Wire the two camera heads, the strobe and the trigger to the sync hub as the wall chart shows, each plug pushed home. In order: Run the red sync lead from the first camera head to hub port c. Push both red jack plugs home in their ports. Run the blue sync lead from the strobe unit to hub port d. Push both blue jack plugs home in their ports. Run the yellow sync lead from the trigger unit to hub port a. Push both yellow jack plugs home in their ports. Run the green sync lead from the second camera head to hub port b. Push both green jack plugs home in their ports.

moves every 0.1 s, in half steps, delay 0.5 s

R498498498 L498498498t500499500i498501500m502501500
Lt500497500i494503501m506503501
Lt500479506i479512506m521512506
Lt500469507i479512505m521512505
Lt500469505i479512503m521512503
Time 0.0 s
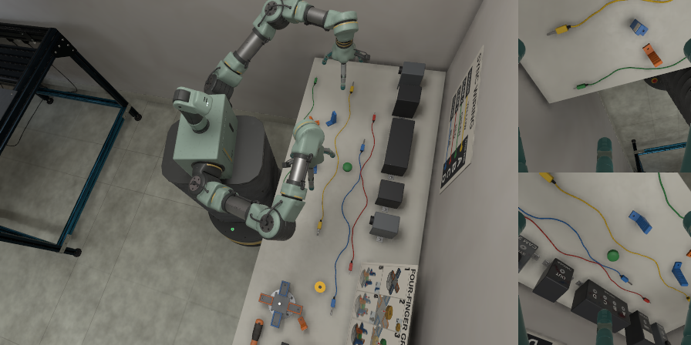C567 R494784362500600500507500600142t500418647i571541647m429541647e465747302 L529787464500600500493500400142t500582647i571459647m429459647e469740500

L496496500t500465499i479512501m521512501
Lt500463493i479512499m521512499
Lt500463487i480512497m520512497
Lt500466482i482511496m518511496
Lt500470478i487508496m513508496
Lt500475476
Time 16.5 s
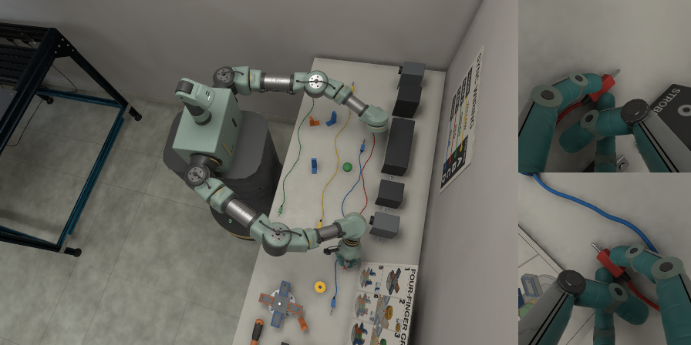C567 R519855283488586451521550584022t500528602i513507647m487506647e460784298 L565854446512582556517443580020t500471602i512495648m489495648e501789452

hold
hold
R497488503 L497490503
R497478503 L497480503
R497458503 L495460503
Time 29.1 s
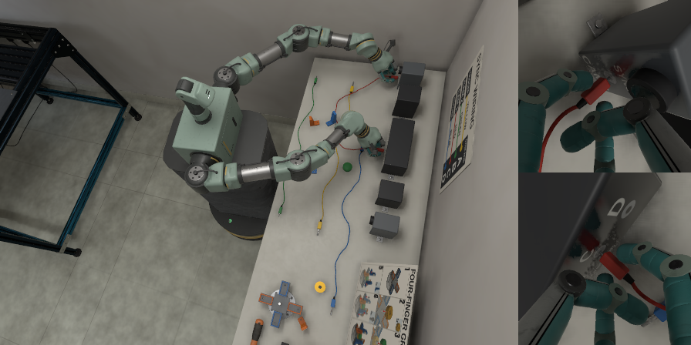C567 R566845401555582485421557522031t500528602i518511647m482511647e480785363 L592844491561577483574436479031t500472603i518490647m481489646e486790514

R469506508503502512500 L472506503507502521500
R474504504504502509500 L476504502506502517500
R482502502
hold
L496496499500500502500
hold
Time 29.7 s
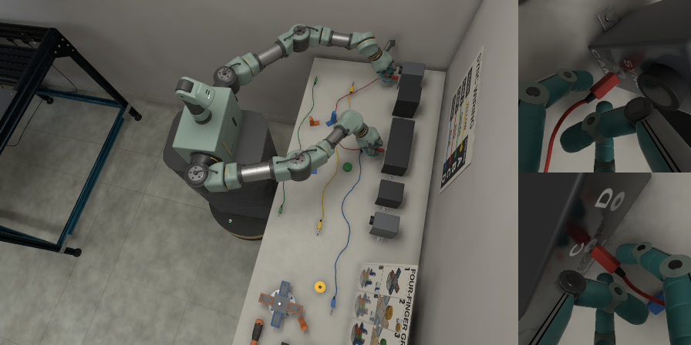C567 R563846402552584485419554523031t500528603i518511647m482511647e480785363 L589846492555582484579443478031t500472602i518490647m481489646e487789513

L496496499
hold
Li489506499m510506500
hold
Li488506498m511506499
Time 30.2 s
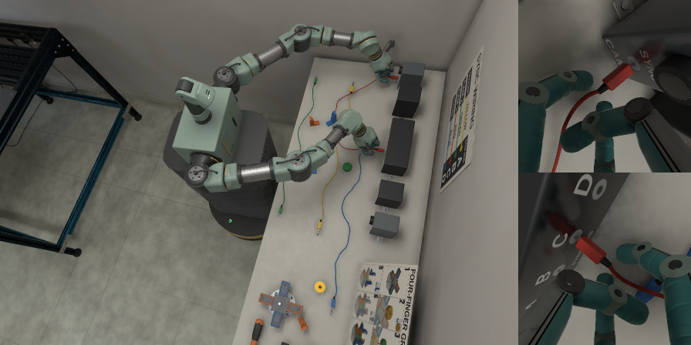C567 R560847403548587486417550525031t500528603i518511647m482511647e480785363 L586847493548586486583450476031t500472602i518490647m481489646e488788511

Li492504497m509505497
Lm511506495
Li490506495m512507494
Lt500500499i486507492
Li483507491
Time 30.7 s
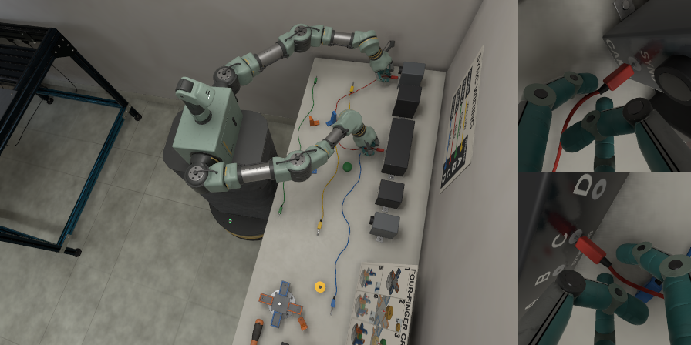C567 R560847403548587486417550525031t500528602i518511647m482511647e480785363 L586847493548587486583450476021t500472602i512494647m488493647e488788511

Li482506489
Li481505488
Lt500500501i480504487
hold
hold
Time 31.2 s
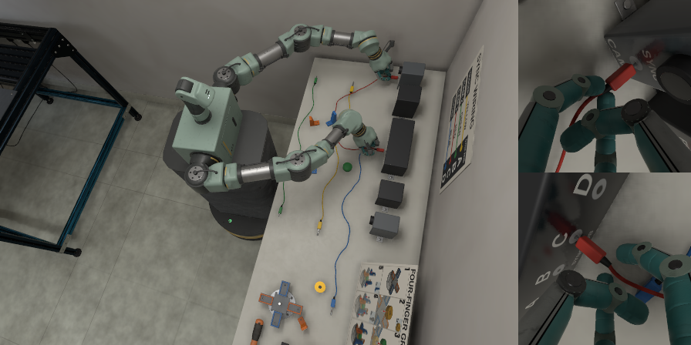C567 R560847403548587486417550525031t500528603i518511647m482511647e480785363 L586847493548587486583450476015t500472602i508497646m491497647e488788511

hold
Ri492495500m508495500
Ri489493498m511493499
Ri488493497m511493498
Ri492495497m509495497
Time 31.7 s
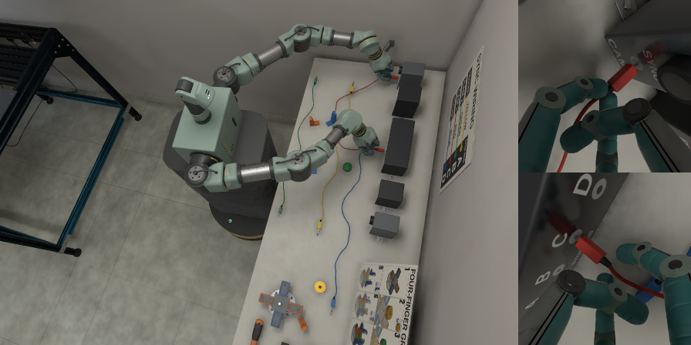C567 R560847403548587486417550525031t500528603i518511647m482511647e480785363 L586847493548587486583450476014t500472602i506498645m489498647e488788511

Ri490495496m507496497
Ri485493494m512494495
Ri484494492m515492492
Ri482493490m517492491
Ri480494488m519493488
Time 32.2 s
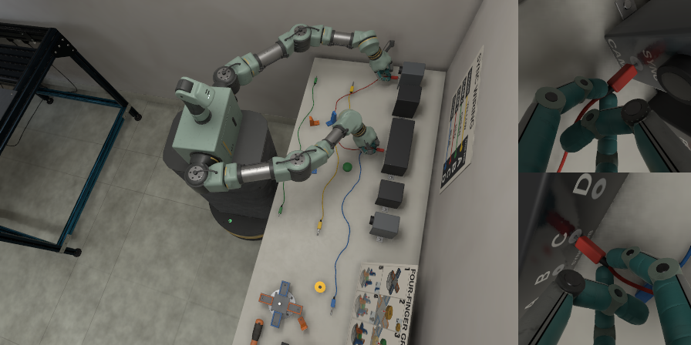C567 R560847403548587486417550525017t500528603i510505646m490506647e480785363 L586847493548587486583450476014t500472602i505498645m489498647e488788511

Ri479496488m520494488
Ri479497488m521496488
R501496496
hold
hold
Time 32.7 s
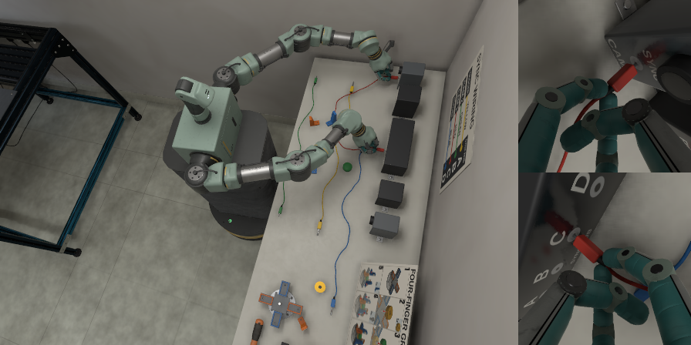C567 R559847403548587486417550525014t500528603i508502647m491503647e480785363 L586847493548587486583450476014t500472603i505498645m489498647e488788511

R505496495 L503494495
R509496494 L507494494
R513496493 L513494493
R517496492 L516494490
R518496489 L518494487
R520496489 L518494487
R519496487 L518494487t500500498i501505500
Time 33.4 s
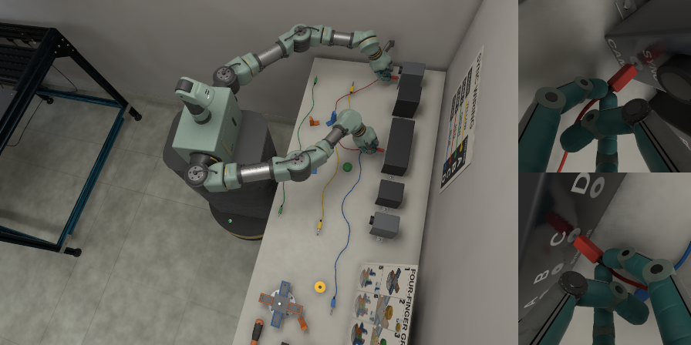C567 R560847403548587486417550525014t500528602i508503647m492504646e480785363 L586847493548587486583450476014t500472602i505498645m489498647e488788511

R519496487t500500498i494493495m506493496 L518494487i504510501
R518496487i491488492m509487493 Li504514500
Ri489485491m513483489 Li498517496
R501496494i489486491m513482488 L501496494t500500501i490516492
R494494493i489487491m513483487 L491494498i481506489
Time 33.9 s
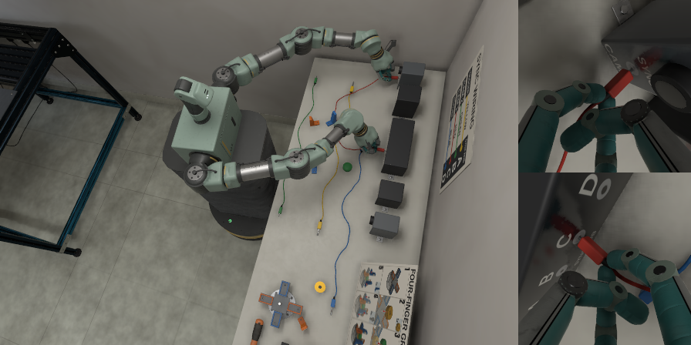C567 R561846403547587486417549525017t500528603i508507647m492508647e480786365 L588847493547587486584451476017t500472603i502493644m486494649e490788507

R492492494t500500501i489488491m514484487 L485494499
R493490496 L485494498
L487492497t500500501i494486499
Li495485499
Lt500500499i496485499
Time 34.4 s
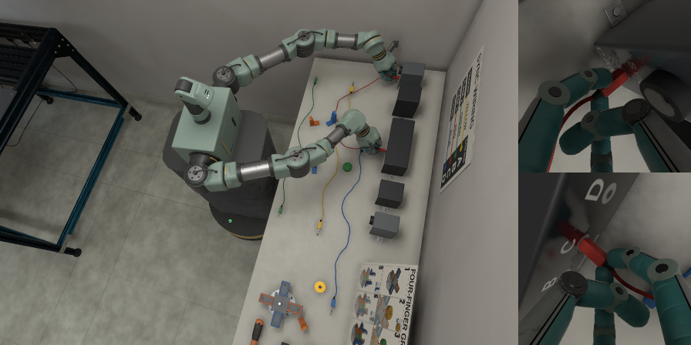C567 R562847403547587487416549525016t500528601i510505646m492503646e480786367 L590847492547587486584451476020t500472601i512508646m493490647e492788504

Lt500500498i492487498
R501488494 Li487490497
Li482493497
Lt500500501i506490499m491495500
Li508494499
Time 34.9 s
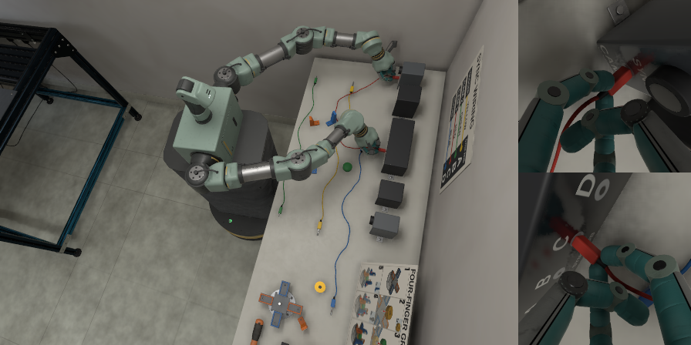C567 R561848403547587486416549525015t500528602i510499645m492497644e480786364 L589847492548587486583450476017t500472602i511504644m491495647e490788508

Lt500500502i511499499m492494499
Li512499499m491494499
Li507499501m495497500
Li503498502m498499500
hold
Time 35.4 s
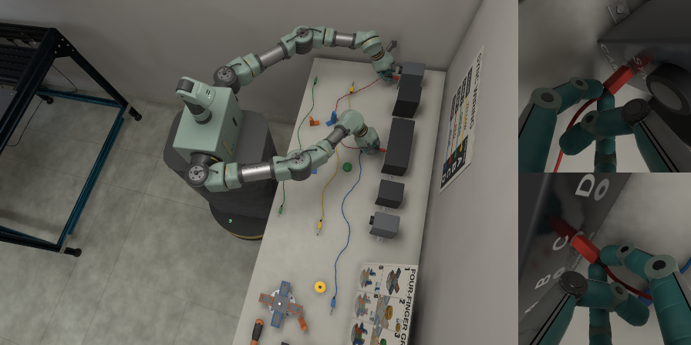C567 R561848403547587486417549525015t500528602i510498645m492496644e480786364 L588847492548587486583450476018t500472601i507492645m489495648e489788508

Li499500502m501500500
hold
hold
Rt500500499i509505499m491505500 Li499500500
hold
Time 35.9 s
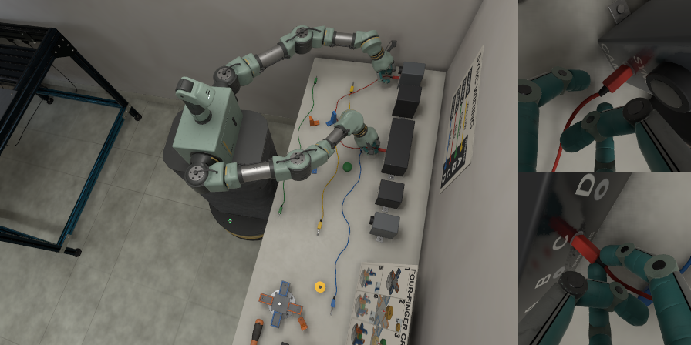C567 R561848403547587486417549525015t500528602i510498645m492496643e480786364 L588846492548587486583450476035t500472603i521488645m479488646e489788509

Rt500500501i509505499m491505500
Ri510507501m489507502
Ri505507502m492509503
Ri501506503m496508503
Ri498504502m500506502
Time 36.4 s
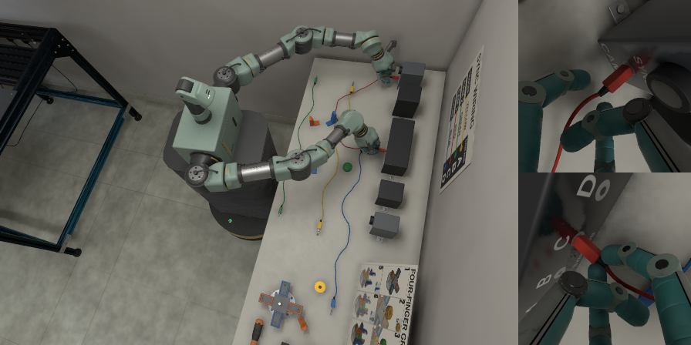C567 R561847403548587486417550525018t500528601i513500643m490498643e480786364 L588847492548587486583450476034t500472603i520488647m480488646e489788508

Rt500500498m502503501
hold
hold
R494482499 L492482500
R488466501t500500501 L488464501
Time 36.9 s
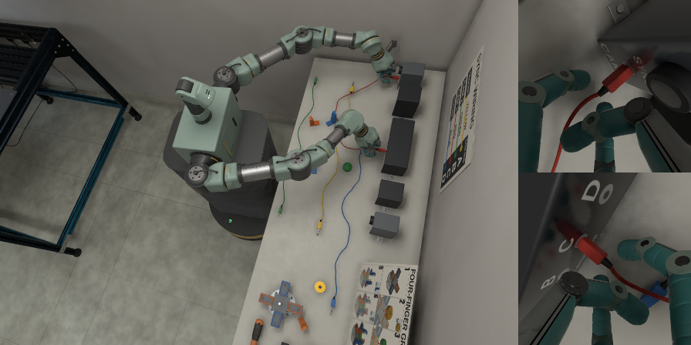C567 R562846402548587486417550525034t500528602i522510646m478509646e480785364 L588847492548587486583450476034t500472603i520488647m480488646e489788508

R482436500 L480436503
R472416497500502500500t500500502i499501501 L473414498500498500500
R465402482500506500500 L466402488500492500500
R457406459500510500500 L461404475500486500500
R451426428500518500500 L457424453500478500500
R448450397500524500500 L457448432500470500500
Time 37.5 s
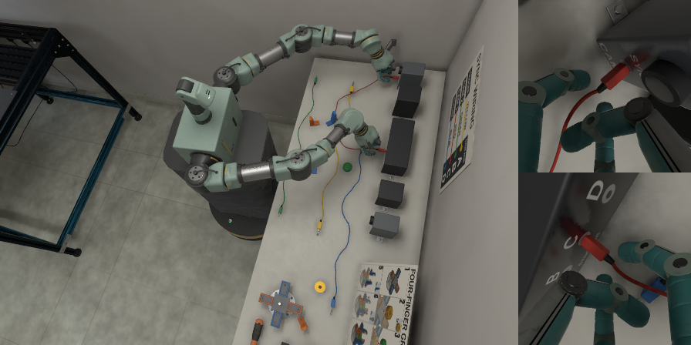C567 R561844403548587486417550525033t500528601i520511646m480511647e480784364 L588844493548587486583450476034t500472603i520488647m480488646e489787509

R446474373500530502500 L457474416500462500500
R444488357500532502500 L456488406500458500500
R445496351500534502500 L457494399500456500500
R444496349498534500500 L456496398500454500500
R444496349498536500500e462496394 L456496398500454500500
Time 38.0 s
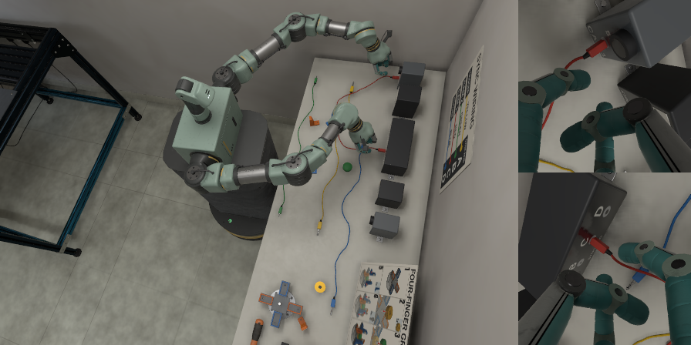C567 R553826395548586483419551530033t500528602i520512647m480511647e480770354 L581826488549586490585450483034t500472603i520488647m480488646e484777516

R442498349499536502500 L457496399500454500500
R442498349500536502500 L455498400500454502500e538472412
R442500349500536502500 L457498399500454500500
R442502349500534500500 L455502400500454500500
R444508349500534500500 L455506400500454500500
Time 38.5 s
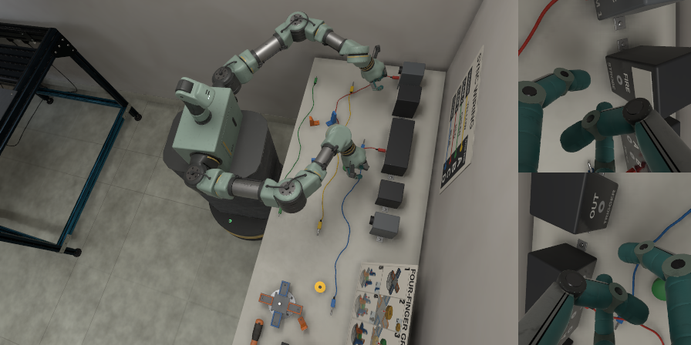C567 R542824365542586472429551548033t500528603i520512647m480511646e474764329 L572824469550586506586450510034t500472603i520488647m480488646e487772511

R443514351500534500500 L455512400500454500500
R443518351500536500500 L455516402500456500500
R443522353498536500500 L455522402500456500500
R443524353498534500500 L456524404500456502500
R442526356498534500500 L456524404500456502500
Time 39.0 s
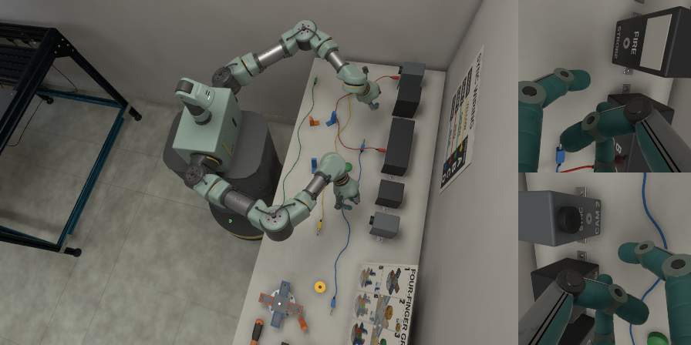C567 R530824333533587462443550565033t500528603i520512647m480511646e463763307 L563825448545586522578450538034t500472603i520488647m480488646e494766494

R442526356500534500500 L456524404500456500500
R444526355500534500500 L454524404500456500500
R444526355500534500500 L454526404500456500500
R445530359498534500500 L457530408500456500500
R449532366498532500500 L462532413500458500500
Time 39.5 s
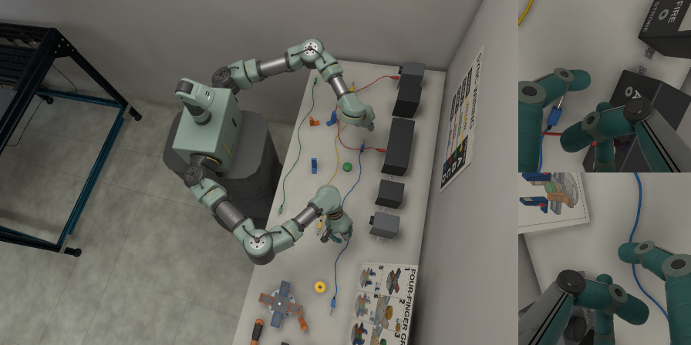C567 R518829301522587455461550578033t500528602i520512647m480511646e449766289 L554829427535586536561450561034t500472603i520488647m480488646e500766471

R458536387498526500500 L468536428500464500500
R468538411500522500500 L475538442498472499500
R480536443500514500500 L485538463498482499500
R490530467 L493532479
R497516486 L496520493500496500500
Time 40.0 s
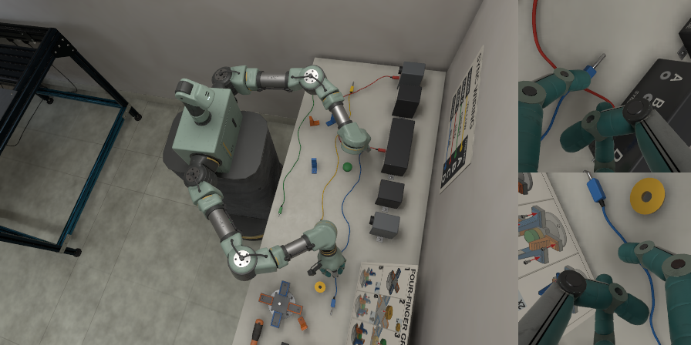C567 R506836269510587451482550585033t500528602i520512647m480511646e435772278 L545835407522586545538450577034t500472603i520488647m480488646e499771444

R497506497498502500500 L498508500
hold
hold
hold
hold
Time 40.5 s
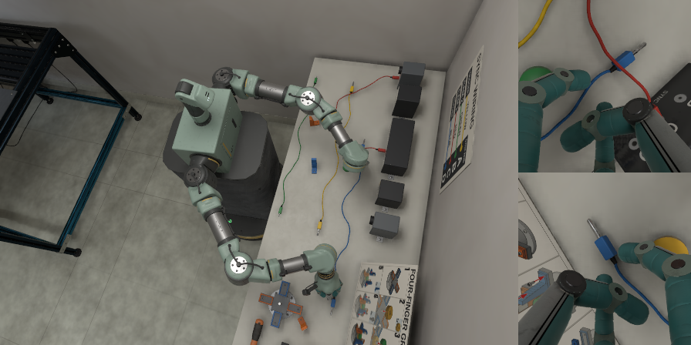C567 R501844253504587451492550587033t500528603i520512647m480511646e430777275 L541843396514587548525450583034t500472603i520488647m480488646e495779427

hold
hold
R501496506 L499498506
R502496508 L500498508
hold
hold
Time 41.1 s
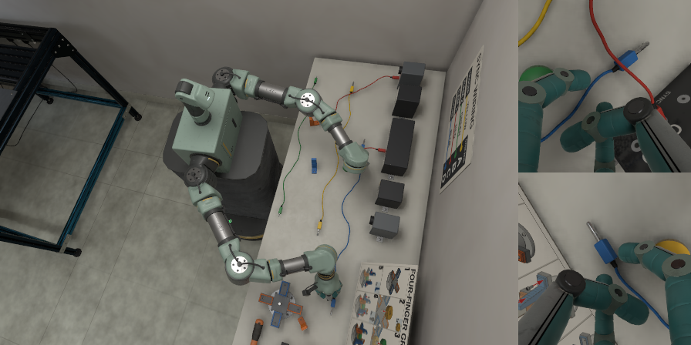C567 R501845253503587450493550586033t500528603i520512647m480511646e430778275 L541844396514586548524450583034t500472603i520488647m480488646e494780426

hold
hold
R501498498500508500500
R504502493500518498500
R509508487500530498500
R512514483500540500500
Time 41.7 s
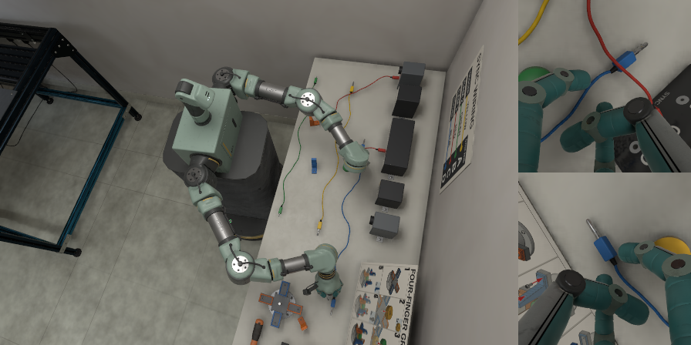C567 R502845254503587450493550586033t500528602i520512647m480511646e431778275 L541844397514586548524450583034t500472603i520488647m480488646e494780427

R514518480500542500500 L497498503
R514520482500540500500
R507526488500528500500
R503528495500518500500
R498526499
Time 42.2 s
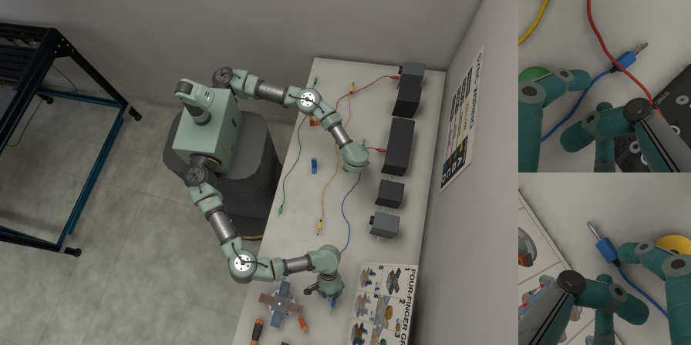C567 R502846252500587450501550587033t500528602i520512647m480511646e433779277 L541844397514586548524450583034t500472603i520488647m480488646e494780427

R499516502
R499508502
hold
hold
hold
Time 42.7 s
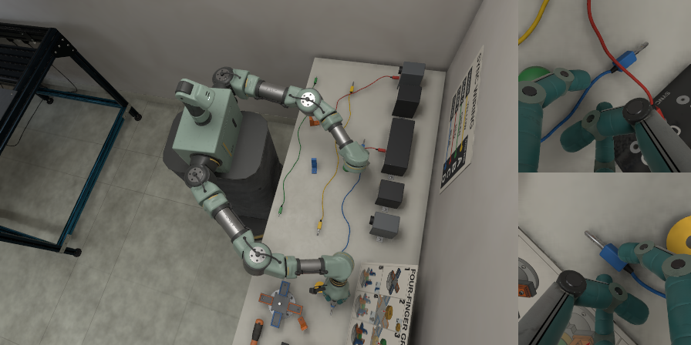C567 R505851249487587452522550584033t500528603i520512647m480511646e443783283 L541844396514586548524450583034t500472603i520488647m480488646e494780427

Ri492495500m508496500
hold
hold
Ri496498499
Ri495498498m505498499
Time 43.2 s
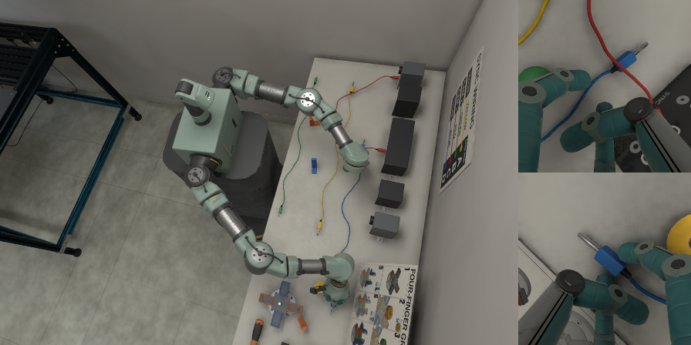C567 R505854248486587452523550584033t500528603i520512647m480511646e444785284 L541844396514586548524450583034t500472603i520488647m480488646e494780427

Ri493497496m508497498
Ri491497495m510497497
Ri490497495m511498496
Ri488498495m512499495
Ri487500495m513499494
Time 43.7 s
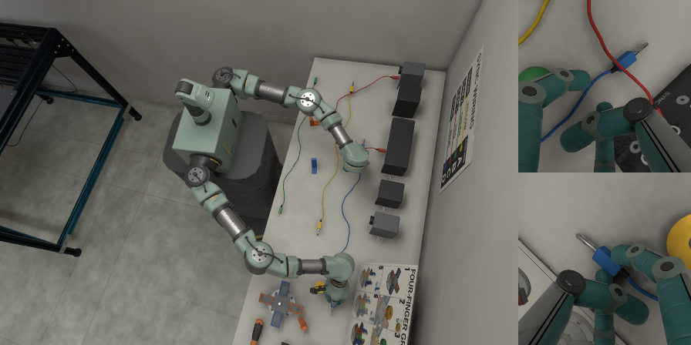C567 R505854248486587452523550584024t500528602i514508648m486507647e444785284 L541844396514586548524450583034t500472603i520488647m480488646e494780427

hold
hold
hold
hold
R496488499
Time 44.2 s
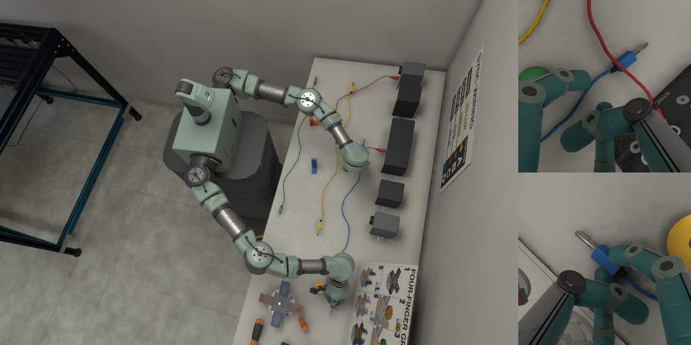C567 R505854248486587452523550584022t500528603i513506647m487506648e444785284 L541844396514586548524450583034t500472603i520488647m480488646e494780427

R494480493
R491474482
R488476470
R484480459
R483484455
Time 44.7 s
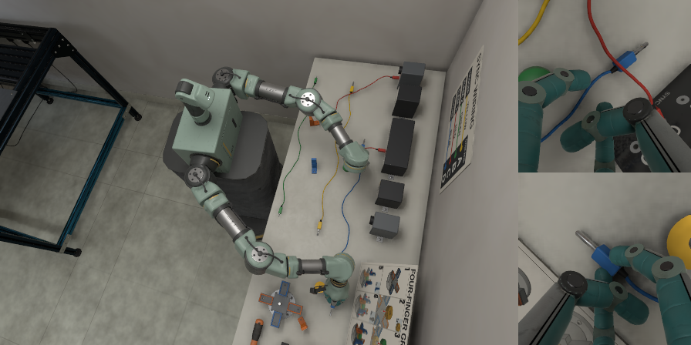C567 R505854248486587452523550584022t500528603i513506647m487506647e444785284 L541844396514586548524450583034t500472603i520488647m480488646e494780427

R484486459
R488488468
R491490482
hold
hold
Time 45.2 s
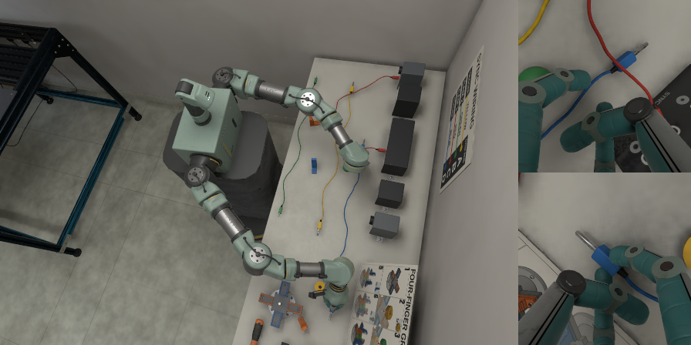C567 R504851244486587452523550584022t500528602i513506647m487506647e443783282 L541844396514586548524450583034t500472603i520488647m480488646e494780427

R497496503
hold
hold
hold
hold
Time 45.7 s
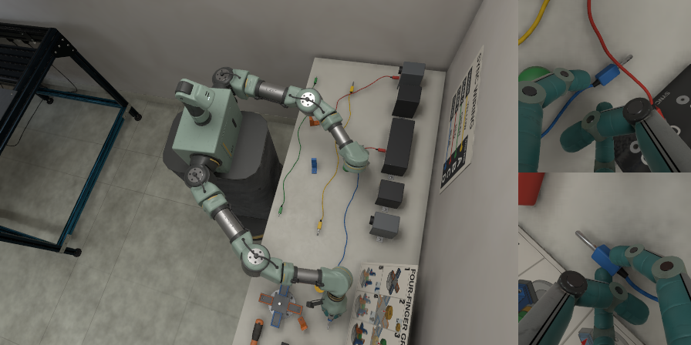C567 R502849237486587452523550584022t500528602i513506647m487506647e442783282 L541844396514586548524450583034t500472603i520488647m480488646e494780427

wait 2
L505504511500502500500
L514512521500504500500
L523524534500504500500
L526532537500504500500
L520538530500504500500
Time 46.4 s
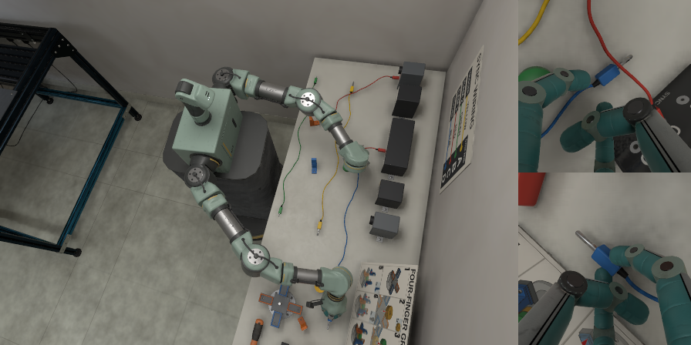C567 R501849237486587452523550584022t500528602i513506647m487506647e442783282 L541844396514586548524450583034t500472603i520488647m480488646e494780427

R497496503 L511538518
L502528508
L497518505
L497508503
hold
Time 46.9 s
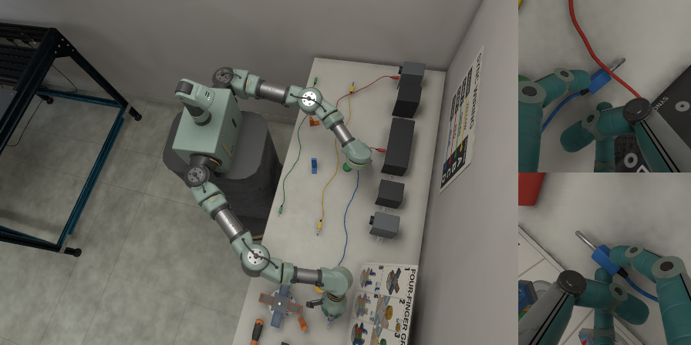C567 R502849237486587452523550584022t500528603i513506647m487506647e442783282 L545849401515586548526450582034t500472603i520488647m480488646e495783429

hold
hold
Li492505500m508505500
hold
Li493504500m507504500
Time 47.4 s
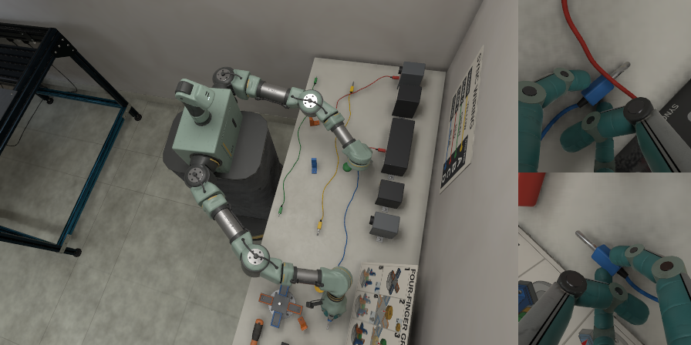C567 R501849237486587452523550584022t500528602i513506647m487506647e441783281 L546854402515586548527450582034t500472603i520488647m480488646e495787429

hold
Li495502499m505502499
Li493503498m507502498
Li491504496m509502497
Li489504495m510502496
Li488503494m511502495
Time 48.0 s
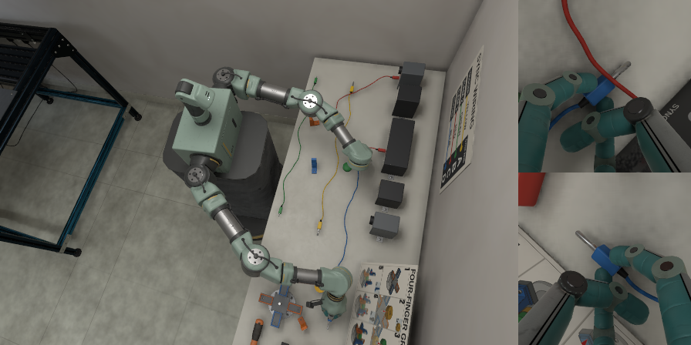C567 R501849237486587452523550584022t500528603i513506647m487506647e442783281 L546854402515586548527450582025t500472603i514492647m486492647e495787429

Li487501493m512501494
hold
hold
hold
R497494503 L496492499
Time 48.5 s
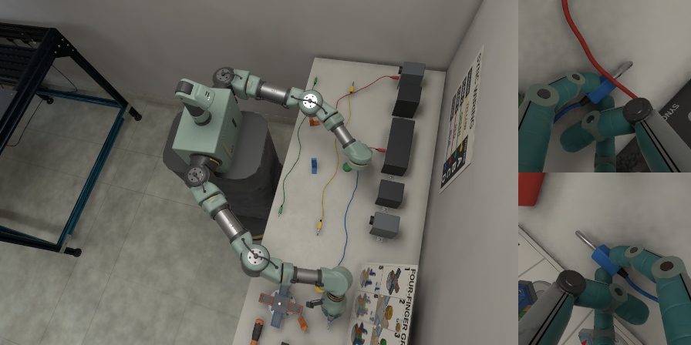C567 R501849237486587452523550584022t500528603i513506647m487506647e442783281 L546854402515586548527450582022t500472603i513494647m487494647e495787429

R496492501 L494488491
R495488497 L493480479
R494484493 L490474469
R493476489 L489464466
R493464489 L489452466
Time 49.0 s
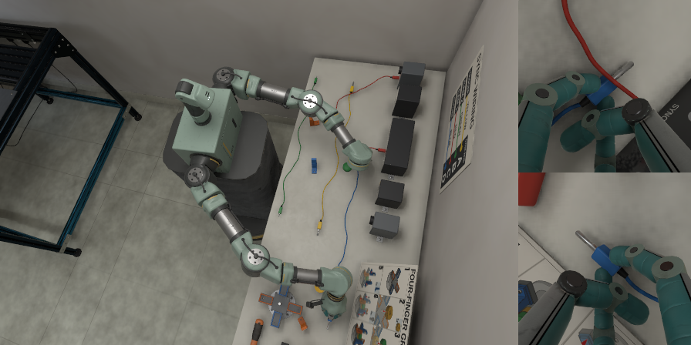C567 R501849237486587452523550584022t500528602i513506647m487506647e442783281 L546854402515586548527450582022t500472603i513494646m487494647e495787429

R492434494 L492424475
R493404498 L495396487
R492380502 L495372497
R493372504 L496364501
R491386504 L497380503
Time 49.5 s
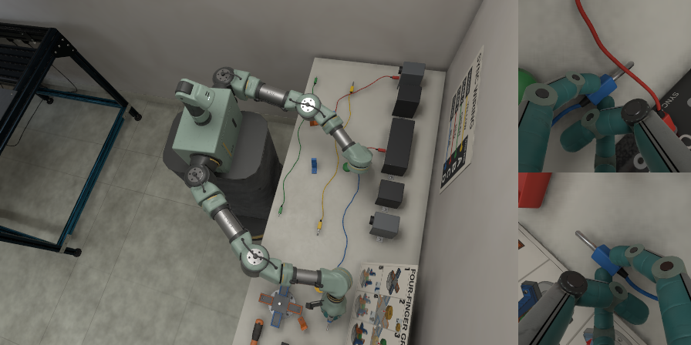C567 R501847236486587452523550584022t500528603i513506647m487506647e441782281 L546850397515586548527450582022t500472603i513494646m487494647e493786424

R493410504 L495406503
R495446503 L495444505
L495472505
hold
hold
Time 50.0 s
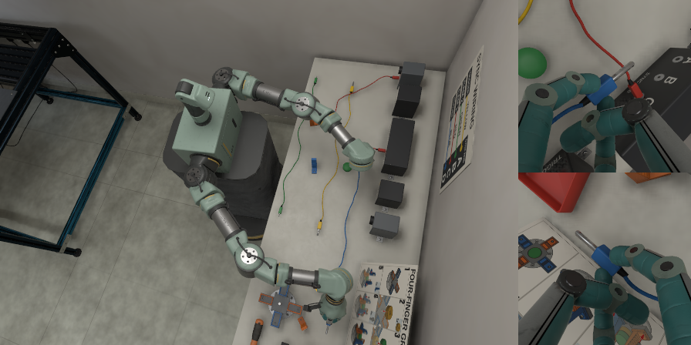C567 R500829234487587452523550584022t500528602i513507647m487506647e439772281 L545830393515586548527450582022t500472603i513494646m487494647e490773419

hold
R497494503
hold
hold
L492500508
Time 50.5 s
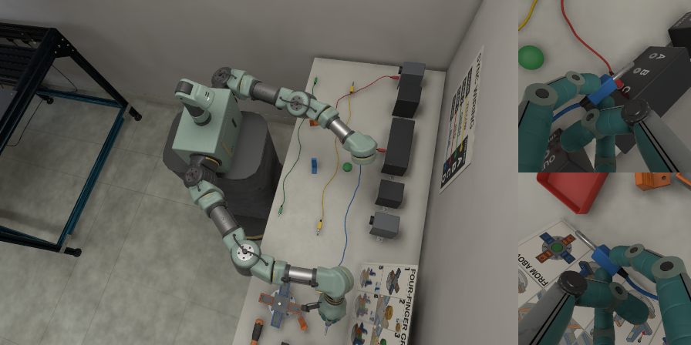C567 R500818234486587452523550584022t500528602i513507647m487506647e439766282 L546817393515586548527450582022t500472603i513494646m487494647e487767416

hold
hold
hold
L493498506
hold
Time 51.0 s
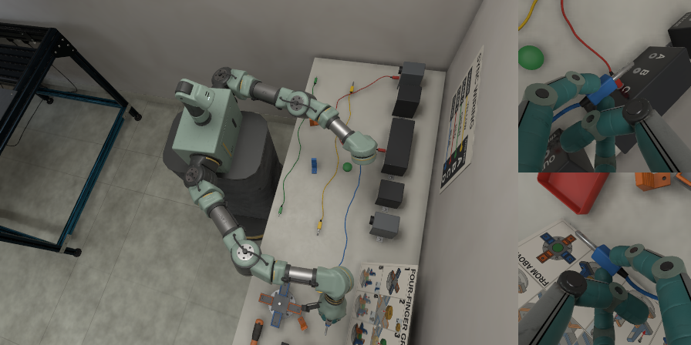C567 R499817234486587452523550584022t500528603i513507647m487506647e439766282 L546817393515586548527450582022t500472603i513494646m487494647e487767416

hold
hold
R502492516500496498500 L496492509498504499500
R505484530500490498500 L499484515498508499500
R513472554500482500500 L502472524498516500500
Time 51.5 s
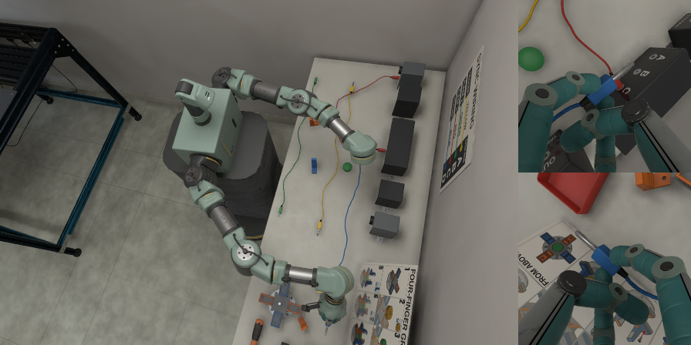C567 R500817234486587452523550584022t500528602i513507647m487506647e439766282 L545817393515586548527450582022t500472603i513494646m487494647e488766418

R519460578500476500500 L506464532500524500500
R529450602500468500500 L510454539500532500500
R533442617500462500500 L512446542500536500500
R537438627500458500500 L513440546498540500500e515460577
R538436629500458500500 L513438546498540500500e512464575
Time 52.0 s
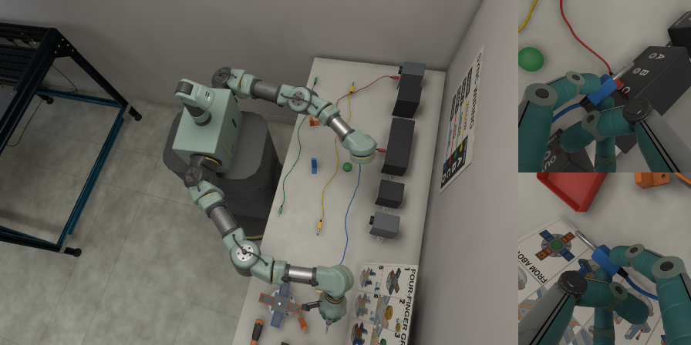C567 R500817236488587452522550584022t500528603i513507647m487506647e438765281 L545817394517587547529450582022t500472603i513494646m487494647e489765421

R538438631500458500500 L513436546498540500500
R538438629502458500500 L515438546500540500500
R538438629502458500500 L515438546500542500500
R538436629502458500500 L515440546500542500500
R538440631500458500500 L513438546498542500500
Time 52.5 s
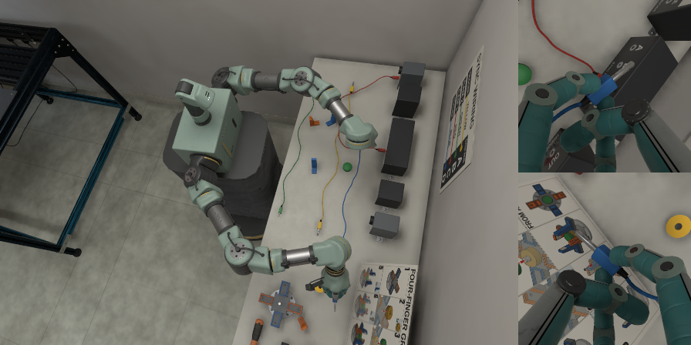C567 R507807256499587450501550586022t500528603i513507647m487506647e436758282 L548808401526587542546450573022t500472603i513494646m487494647e493755435

R538442631500458500500 L513442546498540500500
R539448633500456500500 L514448548500540500500
R537454635500456500500 L514456548500542500500
R538464637500454500500 L514464548500544500500
R536470639500454500500 L512470549500544500500
